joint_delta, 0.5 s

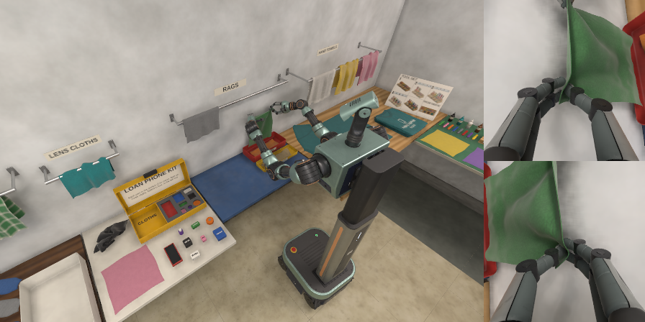R joints 49 -3 69 32 -58 -22, 811 -101 1094, 79 49 -37, 41 4 91, 0, tips 0 -6 146, 12 4 147, -12 5 148. L joints 43 -4 78 31 -59 -17, 787 90 1092, 80 -50 -34, -41 -4 -91, 0, tips 0 7 147, 12 -6 148, -12 -4 148. Torso joints 700. Base. Camera -457 884 2072, 63 -36 -69, -51 -86 -3

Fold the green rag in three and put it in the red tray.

R495503495511505488500t500513494i500490496m500489495 L492501498504508493500t500485493i500514494m500510495 B500500500
